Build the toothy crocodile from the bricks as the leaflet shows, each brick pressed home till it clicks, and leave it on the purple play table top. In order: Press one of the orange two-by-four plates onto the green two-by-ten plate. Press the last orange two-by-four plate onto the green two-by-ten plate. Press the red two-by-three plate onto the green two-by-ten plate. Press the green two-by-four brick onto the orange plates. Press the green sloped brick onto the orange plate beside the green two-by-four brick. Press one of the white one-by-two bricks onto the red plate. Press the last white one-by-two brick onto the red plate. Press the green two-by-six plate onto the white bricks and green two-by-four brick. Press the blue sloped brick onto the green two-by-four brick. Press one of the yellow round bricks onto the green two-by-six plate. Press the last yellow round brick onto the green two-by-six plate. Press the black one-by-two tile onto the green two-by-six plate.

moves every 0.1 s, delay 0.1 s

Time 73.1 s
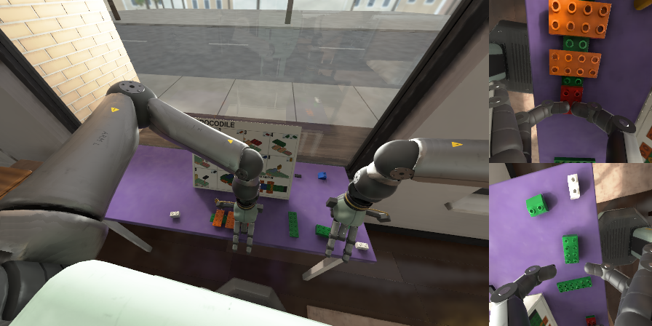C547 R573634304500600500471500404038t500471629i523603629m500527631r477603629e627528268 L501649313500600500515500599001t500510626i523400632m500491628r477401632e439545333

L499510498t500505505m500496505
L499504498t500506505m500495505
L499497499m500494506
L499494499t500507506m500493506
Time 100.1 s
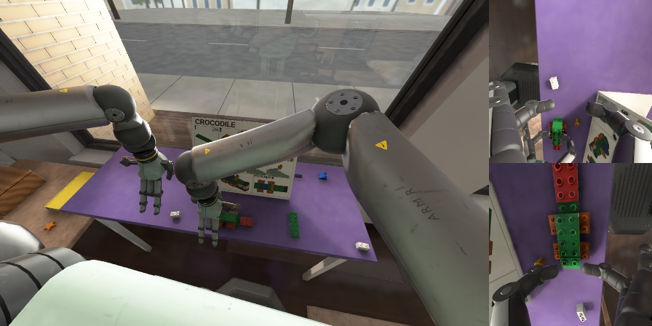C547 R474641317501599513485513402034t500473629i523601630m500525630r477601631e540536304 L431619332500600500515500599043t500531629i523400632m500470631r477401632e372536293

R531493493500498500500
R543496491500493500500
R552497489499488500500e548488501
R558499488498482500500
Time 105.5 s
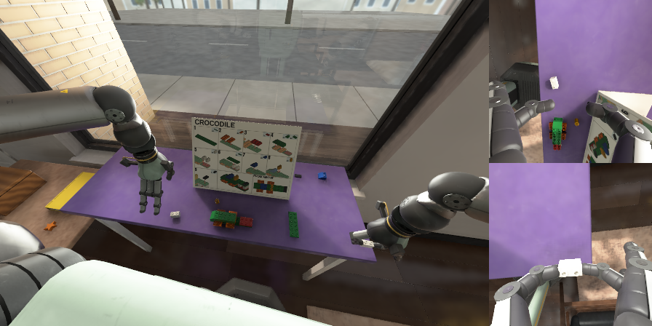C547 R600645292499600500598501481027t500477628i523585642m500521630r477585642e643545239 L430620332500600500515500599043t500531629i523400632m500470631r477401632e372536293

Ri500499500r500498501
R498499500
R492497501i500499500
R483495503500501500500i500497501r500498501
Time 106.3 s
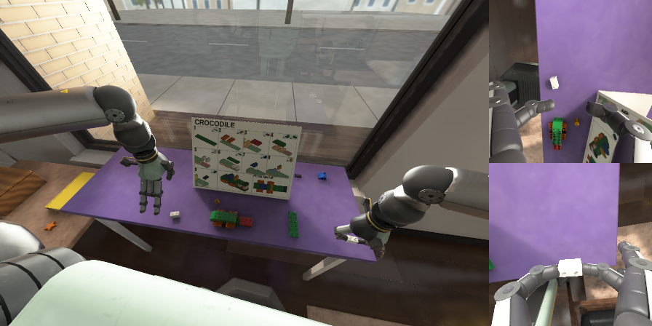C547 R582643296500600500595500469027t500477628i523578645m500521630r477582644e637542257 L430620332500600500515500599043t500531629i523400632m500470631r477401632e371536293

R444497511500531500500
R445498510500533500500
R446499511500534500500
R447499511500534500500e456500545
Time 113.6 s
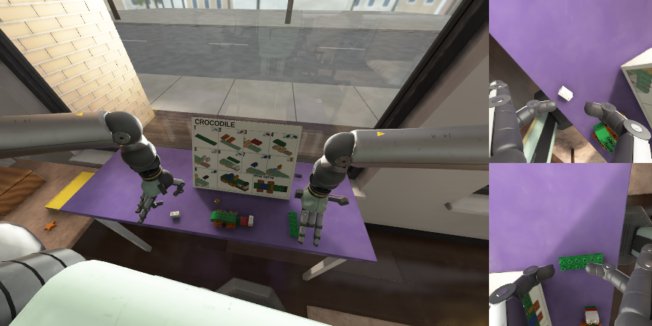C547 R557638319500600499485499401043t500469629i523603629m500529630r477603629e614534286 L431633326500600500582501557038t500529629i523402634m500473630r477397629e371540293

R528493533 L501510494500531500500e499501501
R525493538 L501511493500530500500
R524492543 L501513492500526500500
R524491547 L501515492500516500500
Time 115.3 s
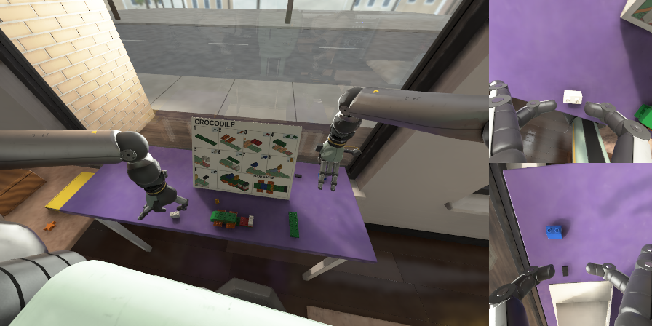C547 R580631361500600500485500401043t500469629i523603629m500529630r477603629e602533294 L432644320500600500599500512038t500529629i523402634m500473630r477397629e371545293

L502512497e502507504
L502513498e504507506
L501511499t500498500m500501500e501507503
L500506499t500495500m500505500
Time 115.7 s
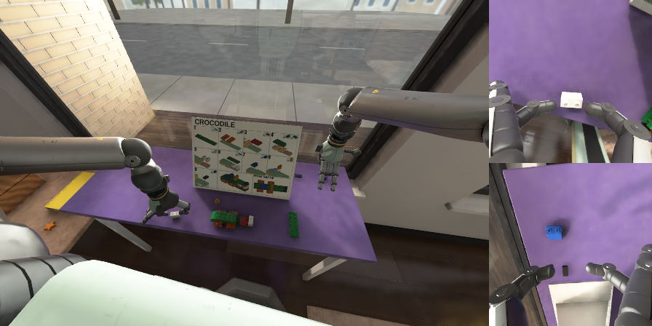C547 R580631361500600500485500401043t500469629i523603629m500529630r477603629e602533294 L433650320500600500599500512038t500529629i523402634m500473630r477397629e371548295

Lm500508500
Lm500505500
L501499499t500497500m500505500
Lt500501500m500501499
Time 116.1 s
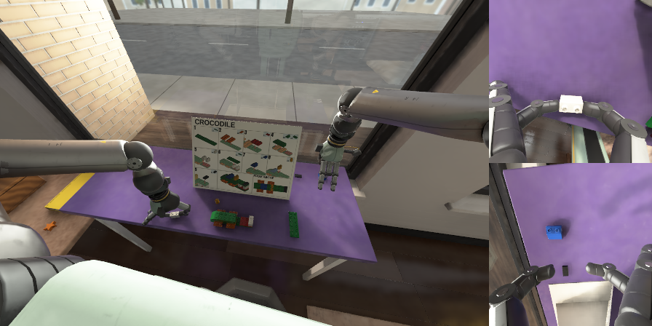C547 R580631361500600500485500401043t500469629i523603629m500529630r477603629e602533294 L433651320500600500599500512029t500525629i523402634m500478631r477397629e371548295

Lt500499499i500497497m500505498r500504503
Lt500497498i500501501m500507496r500506505
Li500504503m500507497r500506505
L500497499t500495498i500505504m500508497r500506505
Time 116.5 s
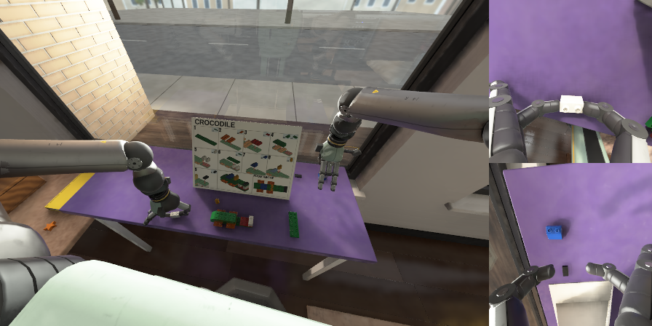C547 R580631361500600500485500401043t500469629i523603629m500529630r477603629e602533294 L433651320500600500599500512028t500525628i523404635m500480629r477401632e371548295

L501494499i500505504r500506505
L501490499i500505503r500507505
L500488499t500495498r500507504
L500487500i500503502r500507504
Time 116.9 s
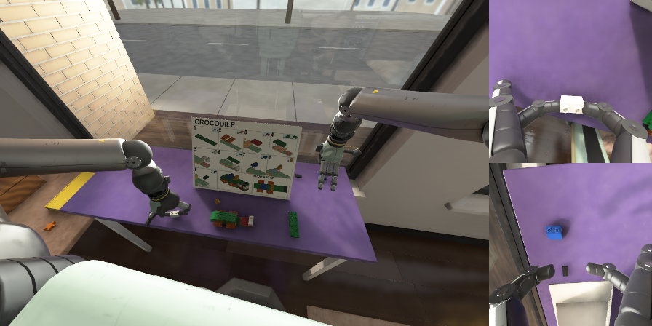C547 R580631361500600500485500401043t500469629i523603629m500529630r477603629e602533294 L433648320500600500599500512027t500525628i523410639m500480630r477408638e371548294

L500488499i500505503r500507504
L500492499i500506503r500507504
Li500503502r500507504
Li500503501r500506503
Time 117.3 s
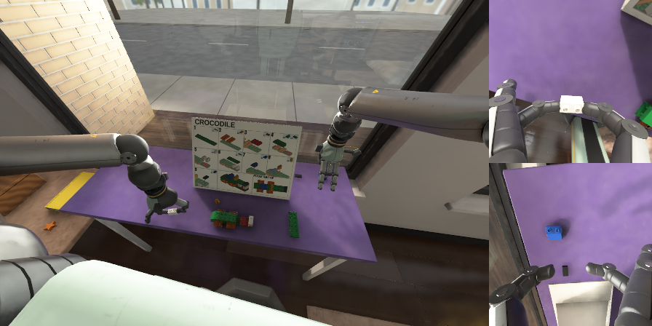C547 R580631361500600500485500401043t500469629i523603629m500529630r477603629e602533294 L433644320501600500599500512027t500524628i523416643m500480630r477417642e370547293

Li500503501r500505502
L501498499i500502501
L504492499i500503501
L509486499i500504502
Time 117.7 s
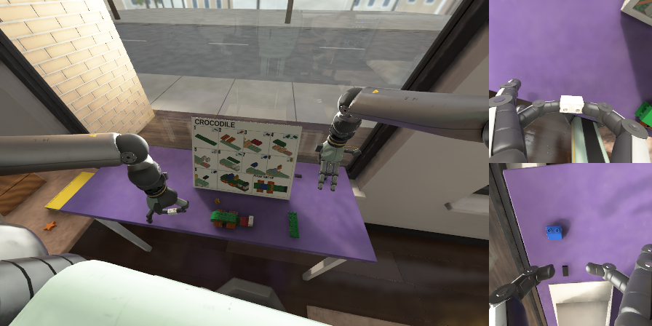C547 R580631361500600500485500401043t500469629i523603629m500529630r477603629e602533294 L433644320500600500599500512027t500524628i523418643m500480630r477423645e370547293

L520487499500498500500i500503501
L532491498500493500500i500502501
L542494498500483500500e533485538
L546496498500474500500e539486540
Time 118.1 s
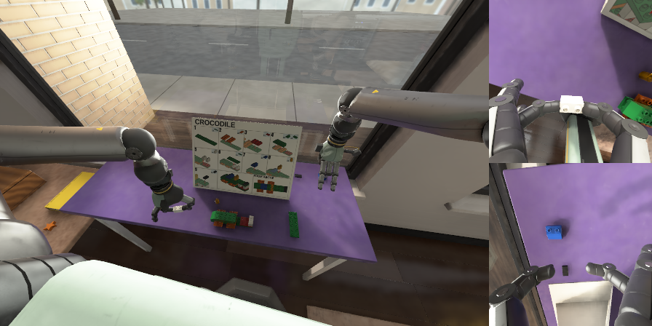C547 R580631361500600500485500401043t500469629i523603629m500529630r477603629e602533294 L443639319500600500598500520027t500524628i523422645m500480630r477423645e379542304

L548496497500468500500e544489539
L548498497500466499500e547493535
L547499497500466499500
L547499497500465499500
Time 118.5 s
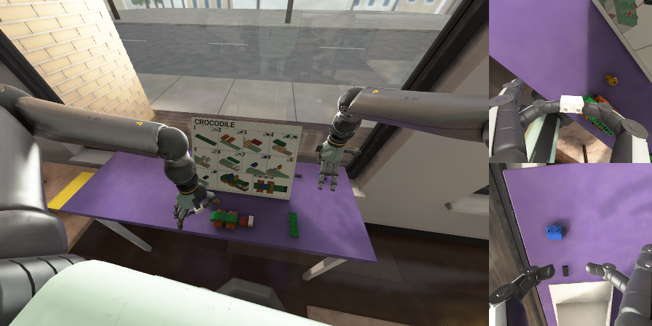C547 R580631361500600500485500401043t500469629i523603629m500529630r477603629e602533294 L463638319500600500578500562027t500524628i523422645m500480630r477423645e399538319

L548499496500465500500
L547499495500466500500
L545499493500469499500
L540500492501475499500e544500511
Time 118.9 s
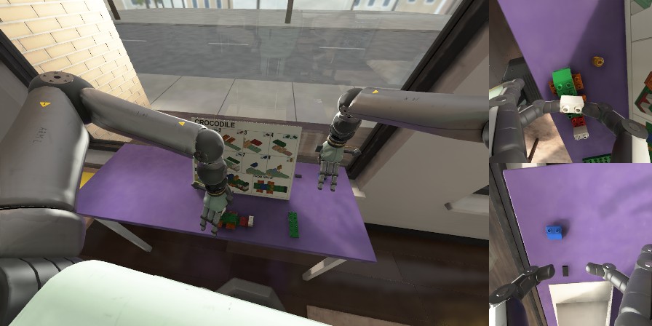C547 R580631361500600500485500401043t500469629i523603629m500529630r477603629e601533293 L484638317500600500537500593027t500524628i523422645m500480630r477423645e420539329

L530504489501483500500e535502509
L521508488500491500500e526508506
L511513492500496499500e516511503
L504516496e508512502
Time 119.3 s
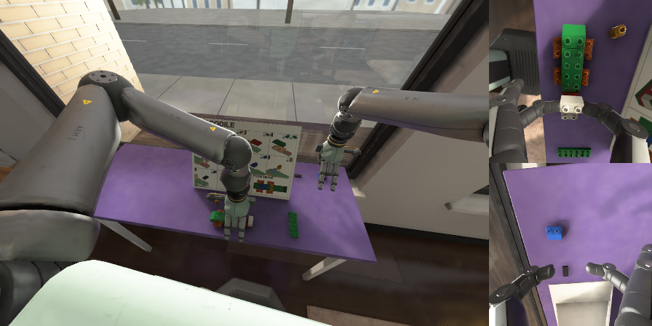C547 R580631361500600500485500401043t500469629i523603629m500529630r477603629e601533293 L496641313500600501516499599027t500524628i523422645m500480630r477423645e432541332

L500510499e502508501
Le500504500
hold
hold
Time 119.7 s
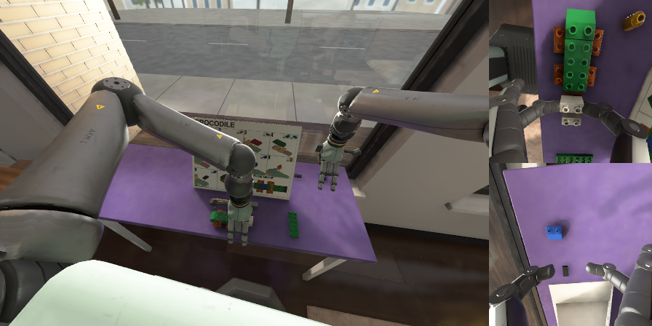C547 R580631361500600500485500401043t500469629i523603629m500529630r477603629e602533293 L497645313501600501515499599027t500524628i523422645m500480630r477423645e433543332

L502501500
L503504501500499500500
L502504501
L501502500
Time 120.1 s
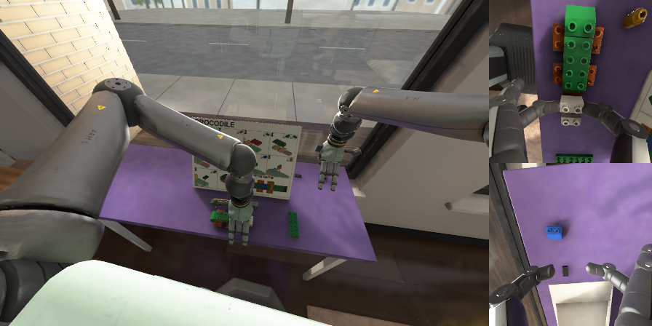C547 R580631361500600500485500401043t500469629i523603629m500529630r477603629e601533293 L498646313501600501515499599027t500524628i523422645m500480630r477423645e434544332

L500502499
L500502499
L500501499
hold
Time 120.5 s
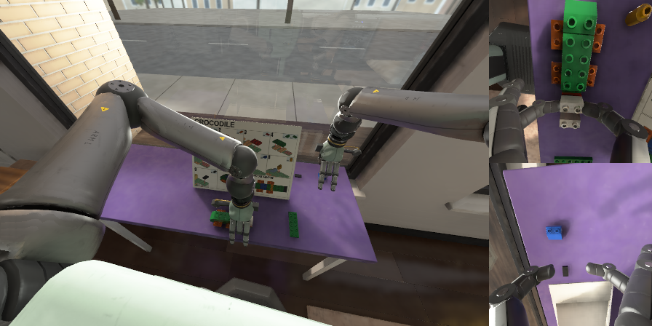C547 R580631361500600500485500401043t500469629i523603629m500529630r477603629e601533293 L498647313501600501514499599027t500524628i523422645m500480630r477423645e434544332

L499500499
hold
Lt500494498i500499499m500510497r500498499
L499502499t500489495i500497498m500517492r500496498
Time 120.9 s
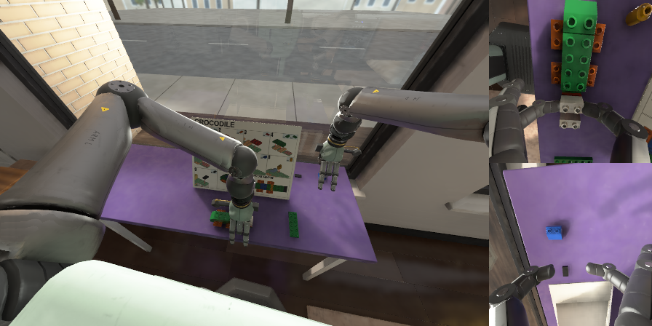C547 R580631361500600500485500401043t500469629i523603629m500529630r477603629e601533293 L498647313501600501514499599027t500524628i523422645m500480630r477423645e434544332

L499504499t500485493i500498499m500523488r500497499
L499506499i500499500r500499500
L499506499t500484493i500501501m500524487r500501501
L499505499i500502501r500502501
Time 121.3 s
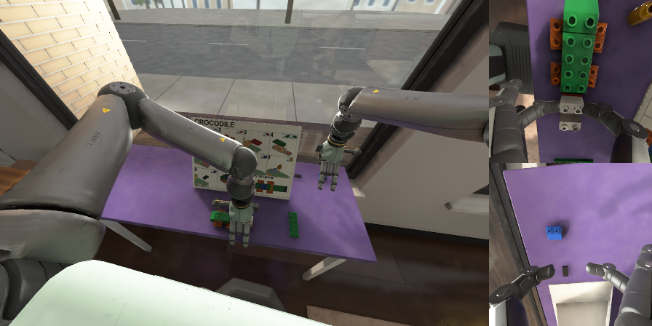C547 R580631361500600500485500401043t500469629i523603629m500529630r477603629e601533294 L498648313501600501514499599026t500524628i523420644m500480629r477420644e434545332

L499504499t500488495m500518491
L499501499t500496499i500499500m500507498r500500499
L499498499t500501500m500500501r500499499
L499497499i500499499
Lt500501500m500499500
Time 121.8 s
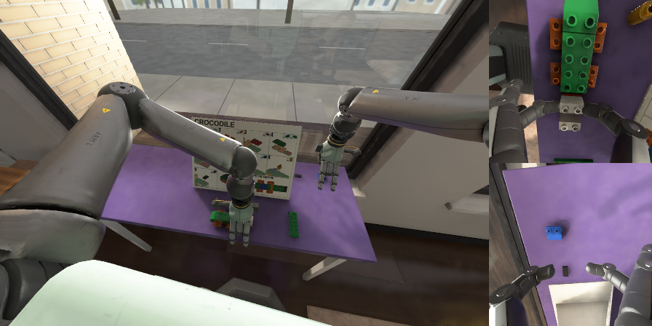C547 R580631361500600500485500401043t500469629i523603629m500529630r477603629e601533293 L498647313501600501514499599028t500525628i523420644m500479630r477421644e434545332

L500499499t500501499r500499500
Lt500502500m500498499
Lt500502500
Lt500502500m500499499
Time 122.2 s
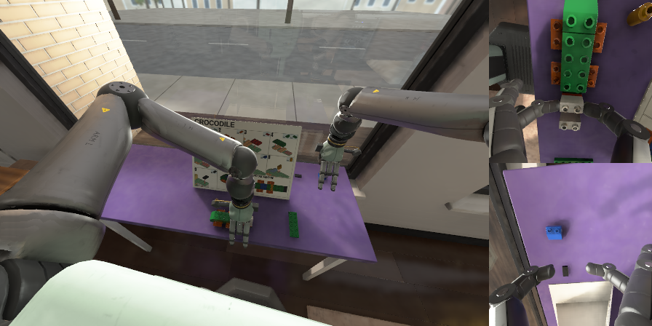C547 R580631361500600500485500401043t500469629i523603629m500529630r477603629e601533293 L498647313501600501514499599031t500527628i523420644m500478630r477420644e434545332

Lt500501500i500495498m500499500r500496498
L500498499t500499501i500489494m500498501r500488493
L500493499t500499501i500486492r500486492
L499489499i500487491r500487491
L499492499i500488492r500489492
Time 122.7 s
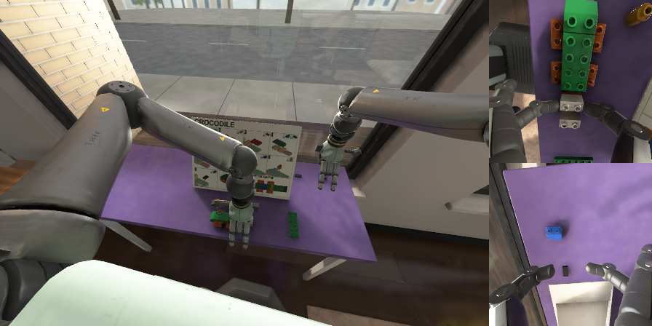C547 R580631361500600500485500401043t500469629i523603629m500529630r477603629e601533293 L498645313501600501515499599034t500527628i523409638m500476630r477408638e434543332

Li500491493r500492493
Li500494495r500494495
Li500497497
L500498500t500502500m500498500
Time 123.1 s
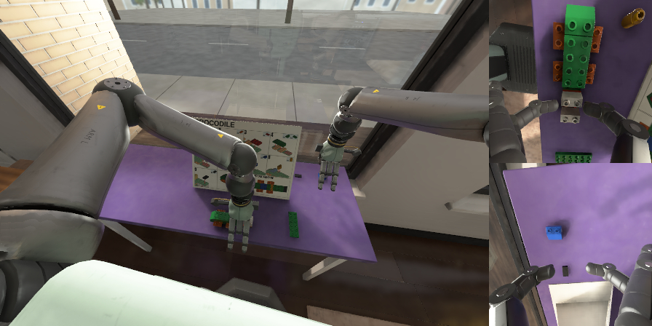C547 R580631361500600500485500401043t500469629i523603629m500529630r477603629e601533293 L498644313501600501514499599034t500527629i523399631m500475630r477400631e434543332

L501493500m500497500r500499499
L504488499
L511488498500502500500
L519490498500506500500e522484499
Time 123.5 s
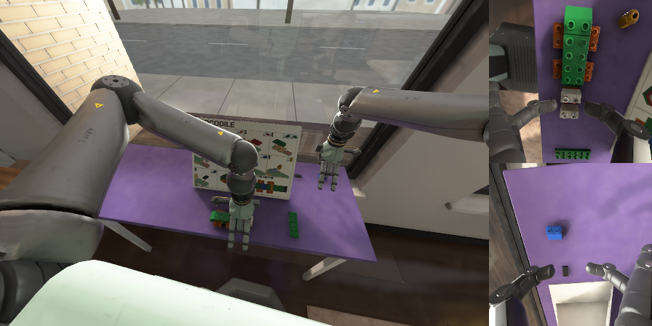C547 R580631361500600500485500401043t500469629i523603629m500529630r477603629e602533293 L499642313501600501514499599037t500528628i523398629m500473631r477398629e434541332

L525493498500515500500e529480498
L527495498500525500500e531486497
L527497498500530500500
L525498498500532500500
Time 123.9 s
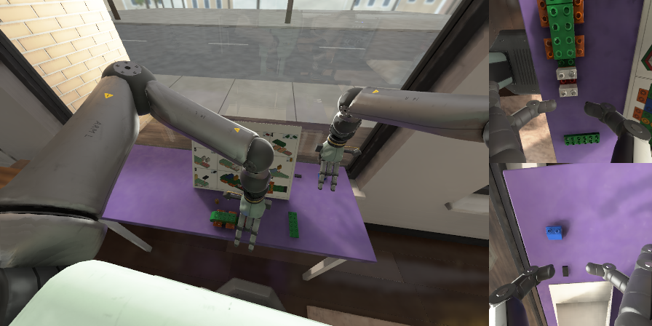C547 R580631361500600500485500401043t500469629i523603629m500529630r477603629e601533294 L510639313501600500542499591038t500528628i523398629m500473631r477398629e448534331

L524499498500531500500
L525499498500532500500
L524499498500532500500
L523499498500532500500e525494493
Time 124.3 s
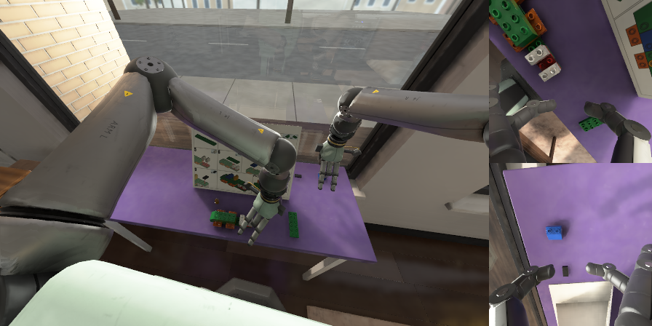C547 R580631361500600500485500401043t500469629i523603629m500529630r477603629e601533293 L521638312500600500579500561038t500528628i523398629m500473631r477398629e459533329

L524500499500531500500e526493492
L524500498500531500500
L524501498500532500500
L525501498500530499500e523505493
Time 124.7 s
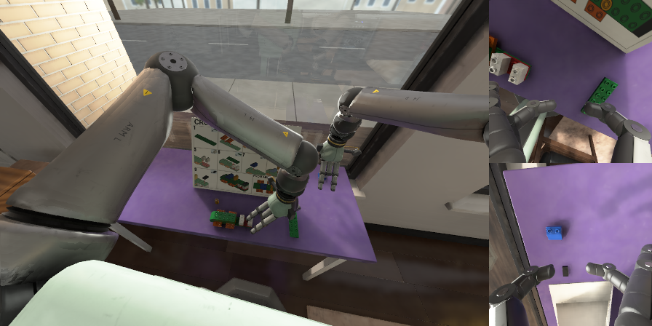C547 R580631361500600500485500401043t500469629i523603629m500529630r477603629e601533293 L532639312499600499598501518038t500528628i523398629m500473631r477398629e471530325

L526502498500523499500
L525505498501514499500
L518509498501507500500
L509510498
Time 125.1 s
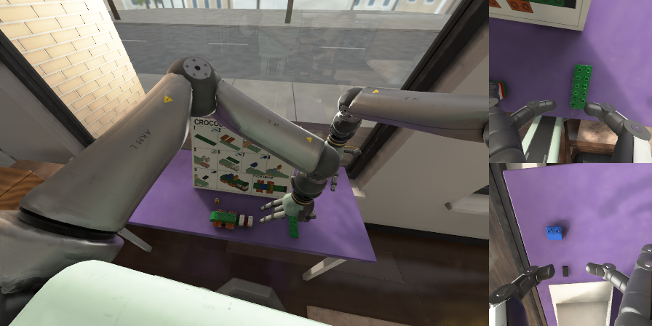C547 R580631361500600500485500401043t500469629i523603629m500529630r477603629e601533293 L543641311500600500599500487038t500528628i523398629m500473631r477398629e481533322

L502506499
L499501500500500499500
hold
hold
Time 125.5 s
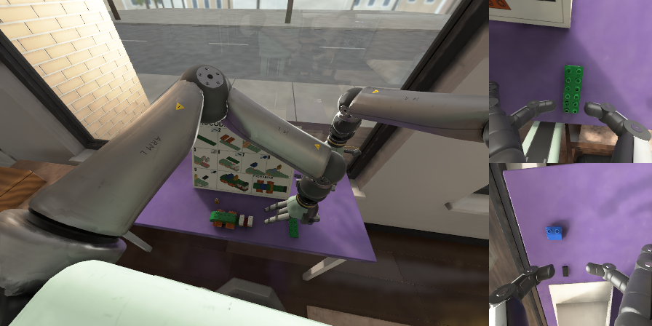C547 R580631361500600500485500401043t500469629i523603629m500529630r477603629e601533293 L544643311500600500599500486038t500528628i523398629m500473631r477398629e481534322

hold
hold
hold
L498500500
hold
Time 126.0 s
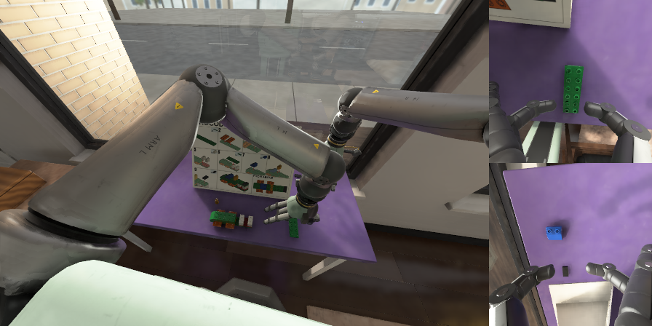C547 R580631361500600500485500401043t500469629i523603629m500529630r477603629e601533293 L544643311500600500599500487038t500528628i523398629m500473631r477398629e481534322

L499499499
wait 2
L500509500500499500500
L501519500
L501520499
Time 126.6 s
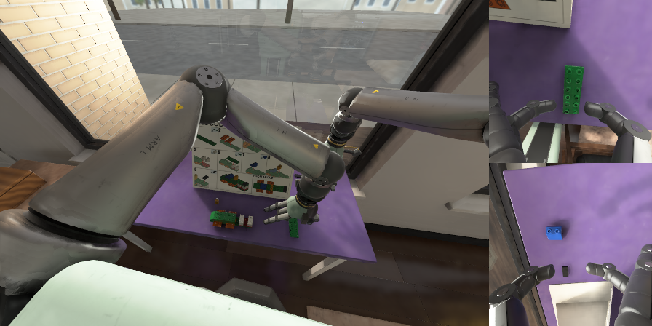C547 R580631361500600500485500401043t500469629i523603629m500529630r477603629e601533294 L545646311500600500599500487038t500528628i523398629m500473631r477398629e482537322

L500515499t500497500m500502500
L499509499t500494500m500505500
Lt500490500m500508500
Lt500489500m500511500
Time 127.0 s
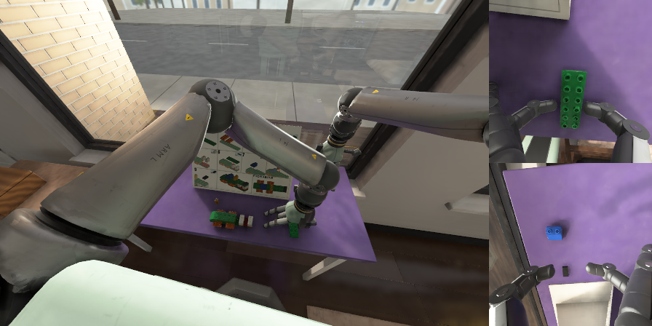C547 R580631361500600500485500401043t500469629i523603629m500529630r477603629e601533293 L545652311500600500599500487032t500525628i523398629m500475631r477398629e483540322

Lt500502500m500501499
Lt500502499i500502502m500503498r500502502
Lt500501498i500504503m500504497r500503503
L499498500t500498499i500505504m500505498r500505504
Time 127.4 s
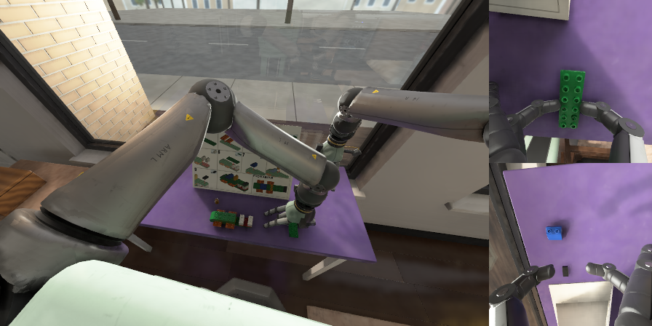C547 R580631361500600500485500401043t500469629i523603629m500529630r477603629e601533294 L545652311500600500599500487027t500523629i523398630m500479630r477398630e483540322

L499494499i500506505r500506505
L499491499t500497499m500504499r500506505
L499488499t500496499i500505504m500505499r500506505
L499487500t500495498i500507505m500506498r500507505
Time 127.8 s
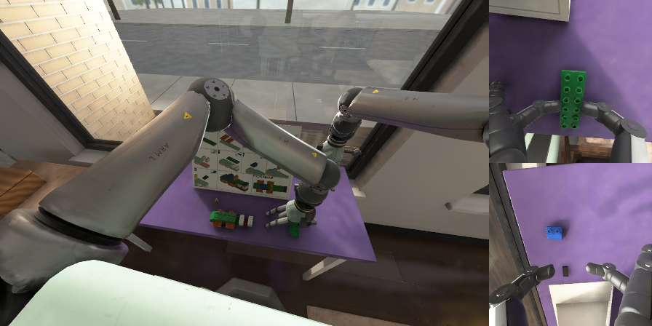C547 R580631361500600500485500401043t500469629i523603629m500529630r477603629e601533293 L545649311500600500599500487025t500523629i523404635m500480630r477404635e483538322

L499488500i500507504m500507498r500507504
L499492499t500494498i500507504m500508497r500507504
Li500507504r500507504
Li500506504r500507504
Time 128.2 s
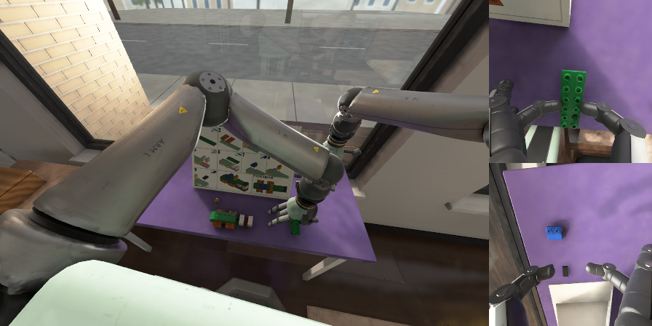C547 R580631361500600500485500401043t500469629i523603629m500529630r477603629e601533294 L545645311500600500599500487025t500523629i523412639m500480630r477412640e482536322

Li500506503r500507504
L499498500i500506503r500506503
L499490499t500495498i500505503
L497481499500499500500t500496498m500507497r500503501
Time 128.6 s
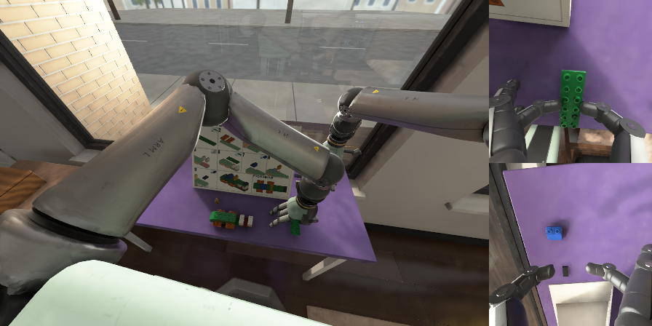C547 R580631361500600500485500401043t500469629i523603629m500529630r477603629e601533293 L545645311500600500599500487025t500522629i523419644m500480630r477420644e482535322

L492479500500497500500i500502501
L486481500500494500500
L479485501500486500500m500506498r500499500
L473489501500478500500i500499499r500498499
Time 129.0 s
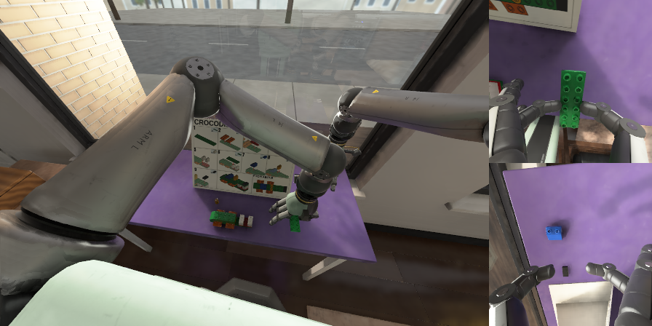C547 R580631361500600500485500401043t500469629i523603629m500529630r477603629e601533294 L541636311500600500600500495025t500523629i523422645m500480630r477422645e475530324

L469492501500471500500i500498499
L469494501500468500500e471501509
L468496501500466500500e471502508
L468498501500467500500i500498499r500498499e470504508
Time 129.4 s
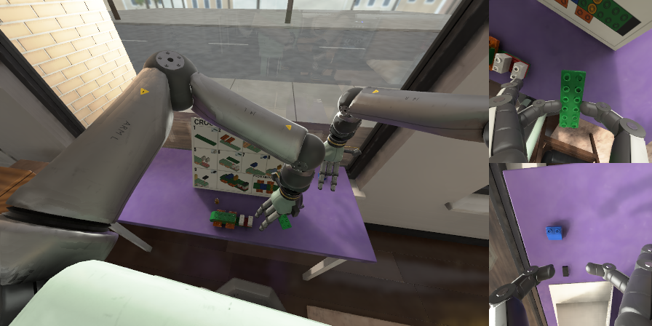C547 R580631361500600500485500401043t500469629i523603629m500529630r477603629e601533293 L528633312500600500592500538025t500523629i523421644m500480631r477421644e462530328

L467499501500466500500
L468499501500467500500
L468500501500467501500
L468501501500467501500e469503503
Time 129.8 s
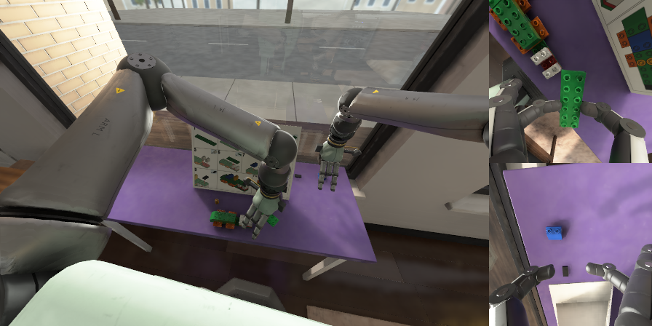C547 R580631361500600500485500401043t500469629i523603629m500529630r477603629e601533293 L514633313500600500562499578025t500523629i523419644m500480631r477419644e448533331

L467503500500468500500e471494499
L467504501500471500500e471494498
L471506501500480500500e473501499
L477509500499489500500
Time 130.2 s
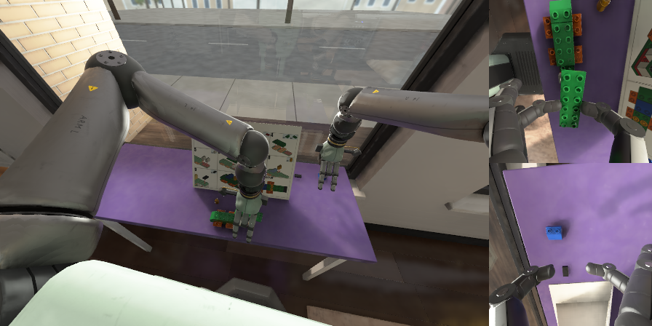C547 R580631361500600500485500401043t500469629i523603629m500529630r477603629e601533293 L501635314500600500521499598025t500523629i523419644m500480631r477419643e435532330

L486512500
L494513500500499501500
L498508499
hold
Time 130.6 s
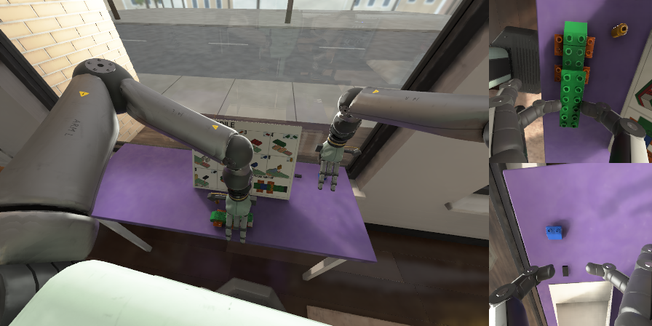C547 R580631361500600500485500401043t500469629i523603629m500529630r477603629e602533293 L495640314500600500515500599025t500523629i523419644m500480631r477419643e433535330

L500500499
hold
L500500499
L501501498
L501503498
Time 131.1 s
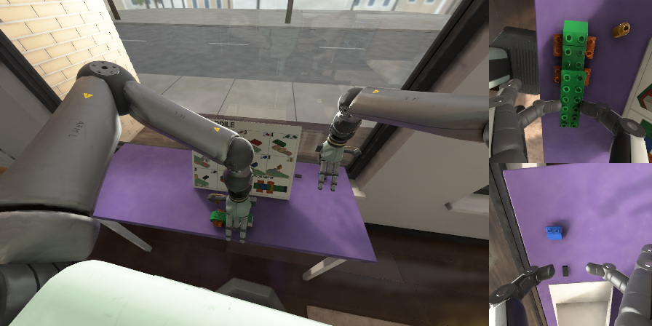C547 R580631361500600500485500401043t500469629i523603629m500529630r477603629e602533293 L496641314500600500515500599025t500523629i523419644m500480631r477419643e433536331

L500504498
L500503499
L500502500
L500502500
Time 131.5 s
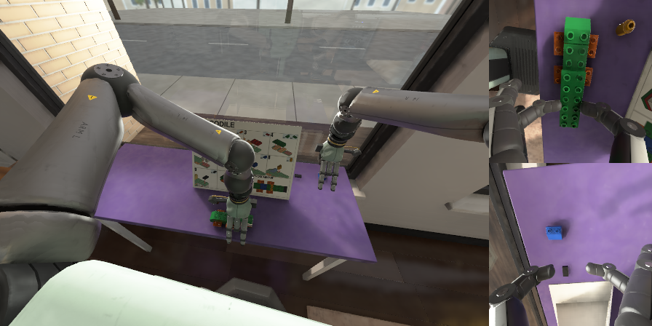C547 R580631361500600500485500401043t500469629i523603629m500529630r477603629e601533293 L496642314500600500515500599025t500523629i523419644m500480631r477419643e434537331

hold
hold
L500503499t500495498m500508496
L500504499t500496499i500501500m500507497r500501500
L500502499t500499500i500501500m500503500r500501500
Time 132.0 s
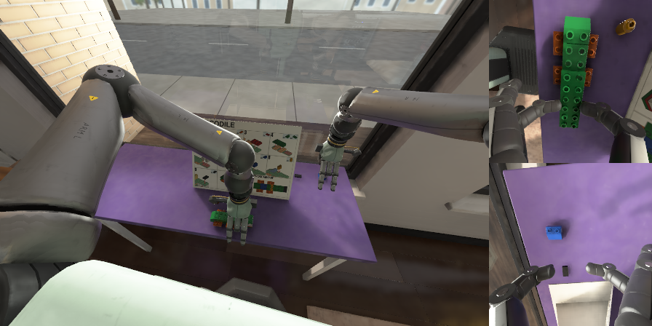C547 R580631361500600500485500401043t500469629i523603629m500529630r477603629e602533294 L496643314500600500515500599025t500522629i523419644m500480630r477419643e434537331

L500501499t500501500i500499500m500500501r500499500
Li500499500m500499501r500499500
L500499499t500502500
L499494499
L499489499t500499500i500479486m500501500r500479486
L499491499t500496499i500481488m500504498r500481488
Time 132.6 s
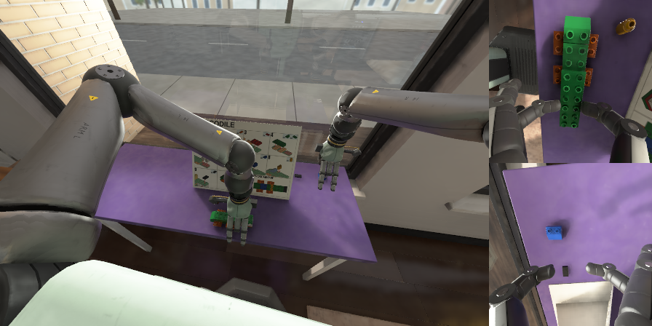C547 R580631361500600500485500401043t500469629i523603629m500529630r477603629e601533293 L496641314500600500515500599028t500524629i523418643m500479631r477418643e433536331

Lt500498500i500482487m500501500r500482487
Lt500495500m500504500r500493494
Lm500504501
hold
